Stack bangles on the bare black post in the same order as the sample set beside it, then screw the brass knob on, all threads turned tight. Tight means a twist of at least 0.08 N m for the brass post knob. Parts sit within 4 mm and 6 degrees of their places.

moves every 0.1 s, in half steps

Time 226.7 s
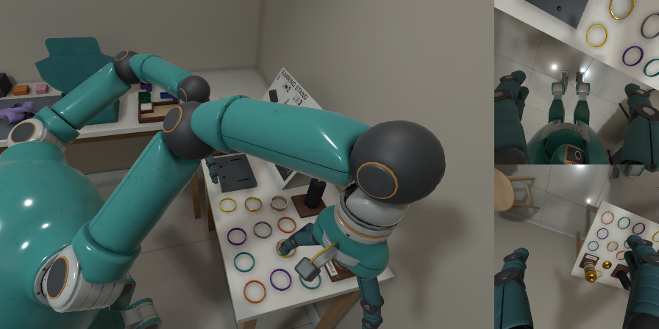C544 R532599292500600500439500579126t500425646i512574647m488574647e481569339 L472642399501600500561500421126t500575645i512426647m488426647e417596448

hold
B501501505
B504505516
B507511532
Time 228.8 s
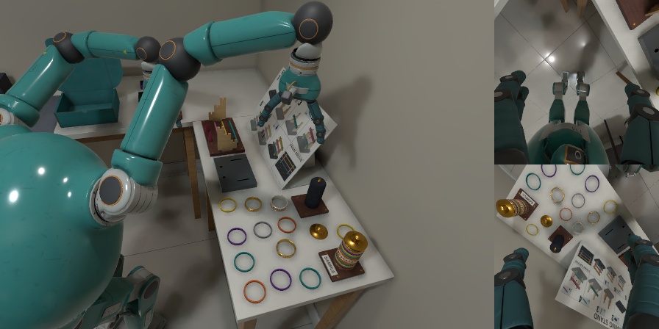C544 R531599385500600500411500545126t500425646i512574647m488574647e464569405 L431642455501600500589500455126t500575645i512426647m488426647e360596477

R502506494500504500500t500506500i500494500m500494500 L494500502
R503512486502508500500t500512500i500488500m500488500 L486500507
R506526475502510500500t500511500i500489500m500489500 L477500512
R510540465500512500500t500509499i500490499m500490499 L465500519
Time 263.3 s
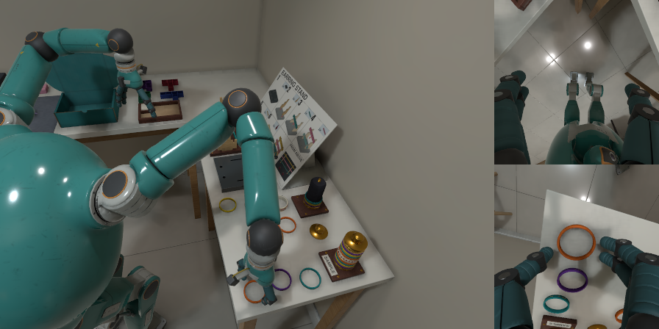C544 R513683325500600501445499584062t500460645i512538646m488539647e500590391 L406642468501600500589500455126t500575645i512426647m488426647e334598483

R500534500t500504500i500496500m500496500e509504487
R500528500t500505500i500495500m500495500e507502487
R500518500t500505500m500495500
R500512500t500505500i500495500m500495500
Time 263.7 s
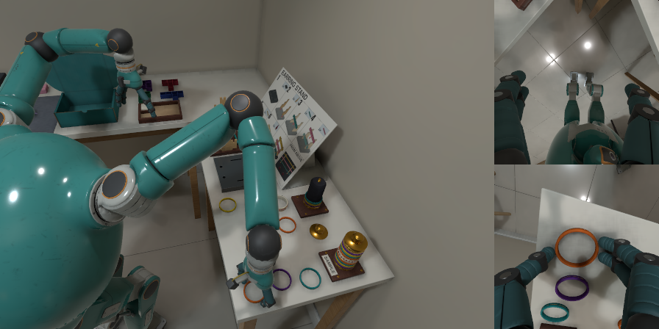C544 R513687325500600501445499584058t500462646i512536646m488537646e501590389 L406642468501600500589500455126t500575645i512426647m488426647e335599483

hold
hold
R500508500t500505500
R500504500i500495500
Rt500501500i500500501m500495500
Rt500501500i500499500m500499500
Rt500503500
Ri500499500
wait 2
R500508502
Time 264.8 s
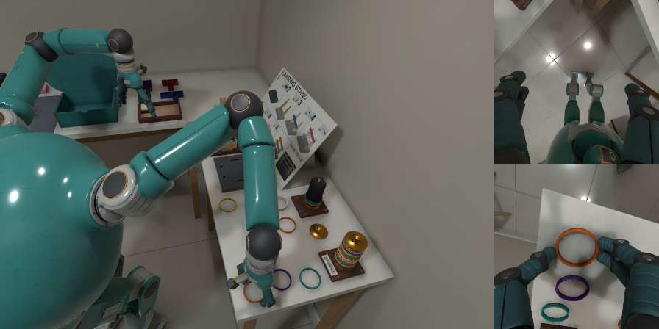C544 R513687325500600500445500584055t500463646i512535646m488535646e501590389 L406642468501600500589500455126t500575645i512426647m488426647e335599483

R500510502
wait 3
R500496502
R502478504
R514450521500496500500t500502499i500497500m500498500
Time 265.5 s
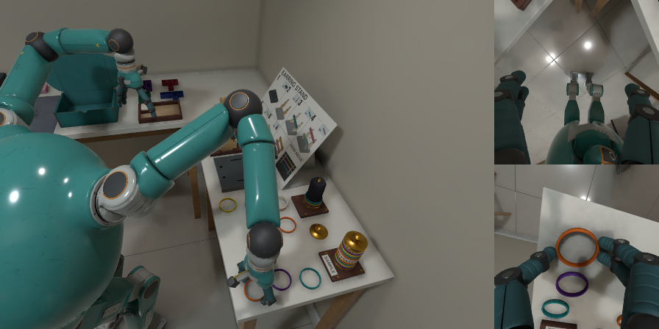C544 R514684326499600501445499583055t500464646i512536647m488535647e500590390 L406642468500600500589500455126t500575645i512426647m488426647e335599483

R527430540500492500500
R541428563500486502500
R550440577500484502500i500498500
R558448584500484500500
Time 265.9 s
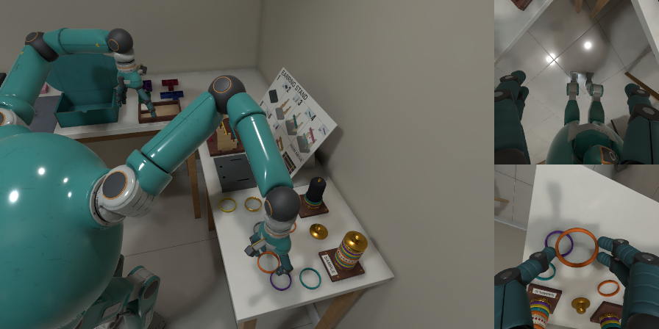C544 R523669340499600500437499577055t500463645i512535647m488535647e491587401 L406642468500600500589500455126t500575645i512426647m488426647e335599483

R558456586502484500500
R559460588502482500500
R561464590500482500500e474500524
R561466592500484500500
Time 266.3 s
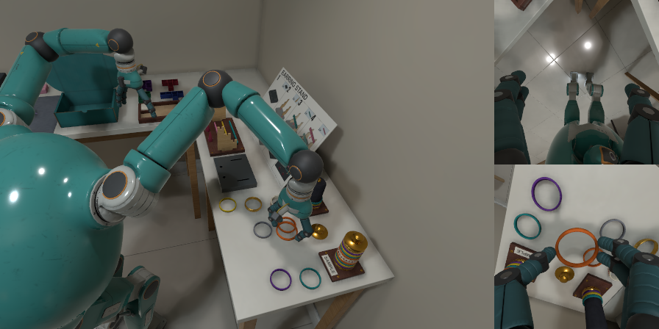C544 R536661359499600500427499569055t500464645i512535647m488535647e484588409 L406642468500600500589500455126t500575645i512426647m488426647e335599483

R563468592500484500500
R561472590500482500500
R561474592502482500500
R563476592502484498500
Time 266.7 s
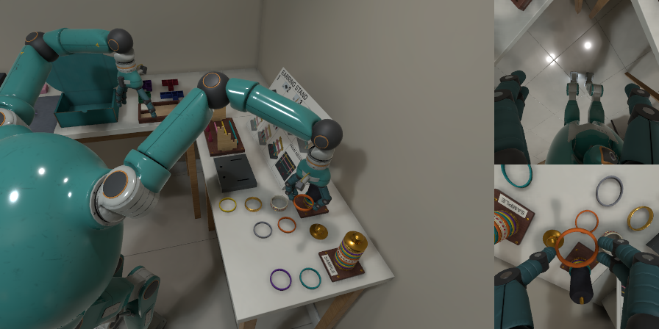C544 R548655376498600500420499560055t500464645i512535647m488535647e483590411 L406642468500600500589500455126t500575645i512426647m488426647e335599483

R563478590502484498500
R561482588502482500500
R554486580500482500500e531514482
R541494561500486500500
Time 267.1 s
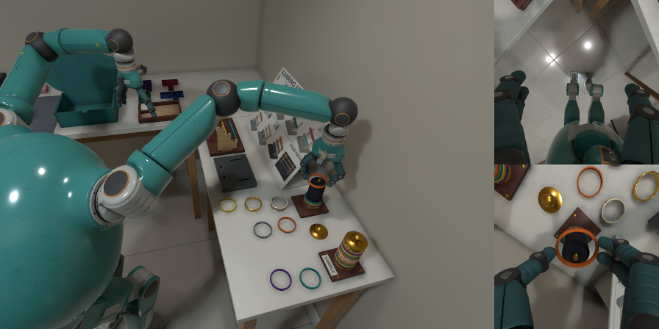C544 R561651395498600500413499549055t500464645i512535647m488535647e488594409 L406642468501600500589500455126t500575645i512426647m488426647e334599483

R525500536502490498500
R513502515502494498500
R504500506
hold
hold
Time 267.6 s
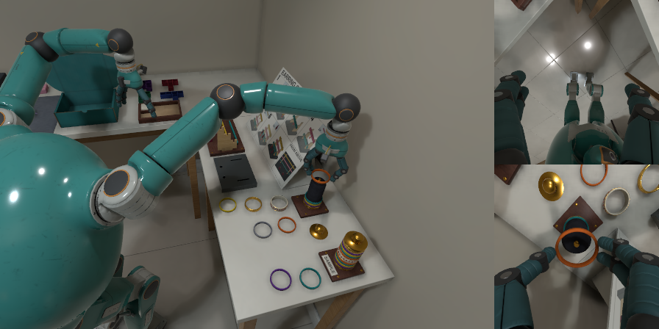C544 R565651400499600500411499545055t500464645i512535647m488535647e490596408 L406642468501600500589500455126t500575645i512426647m488426647e335599483

R500512500
R500524500
R502536500
R502546500
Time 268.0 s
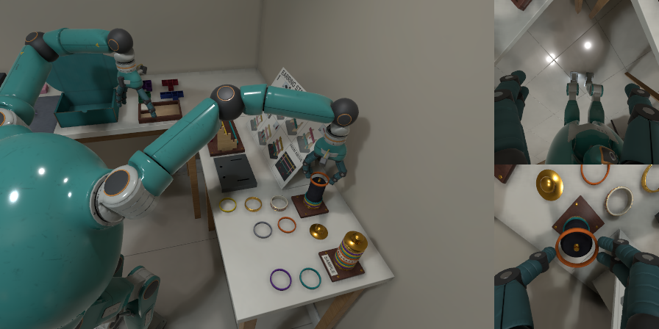C544 R565656400499600500411499545055t500464645i512535647m488535647e491598409 L406642468501600500589500455126t500575645i512426647m488426647e335599483

R500558500
R500566500
R500564500
R500554500t500502500m500499500
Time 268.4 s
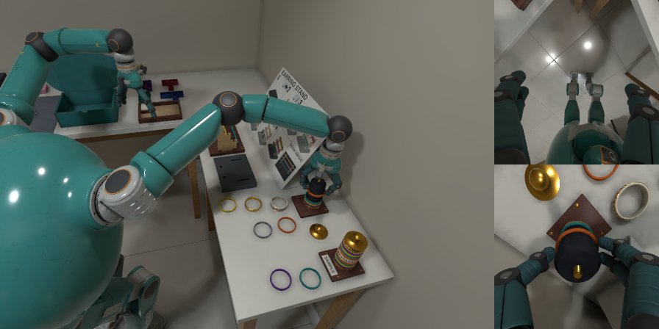C544 R565669400499600500411499545055t500464645i512535647m488535647e491604411 L406642468500600500589500455126t500575645i512426647m488426647e335599483

R500536500t500501500i500499500
R500524500t500499500i500501500m500501500
Rt500498500i500502500m500502500
Rt500497500i500503500m500504500
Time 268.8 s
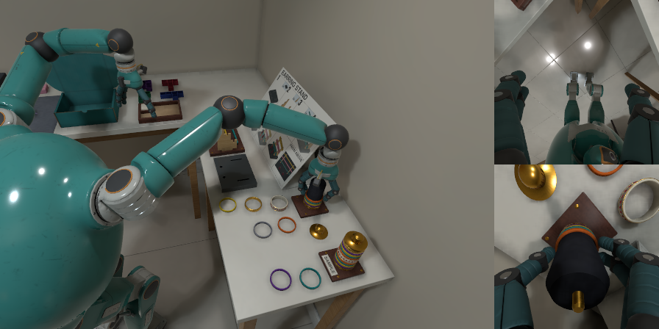C544 R565675400499600500411499545057t500462645i512536647m488536647e492607412 L406642468501600500589500455126t500575645i512426647m488426647e335599483

R500500500i500503500m500503500
hold
R500498500
R500486500m500501500
R500468500
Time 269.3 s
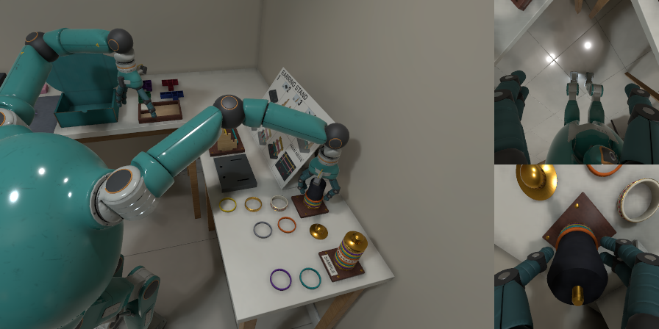C544 R565673400499600500411499545061t500460645i512539647m488539647e491607412 L406642468500600500589500455126t500575645i512426647m488426647e335599483

R500440498500502500500
R498420496500506500500
R493432488500510500500e491460489
R486460479500514500500
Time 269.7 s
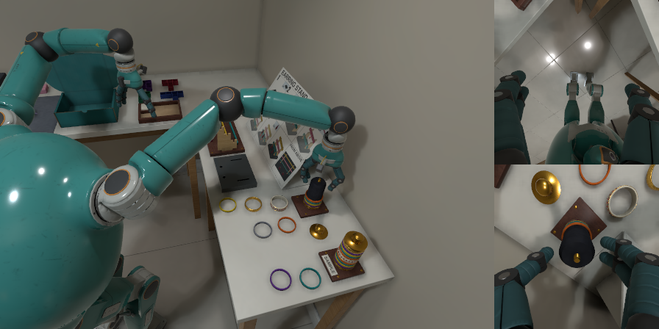C544 R564659398499600500413499550062t500460645i512539647m488539647e490599410 L406642468501600500589500455126t500575645i512426647m488426647e335599483

R470506468500514500500
R449546464500514500500
R430566479500514500500
R418568500500512500500
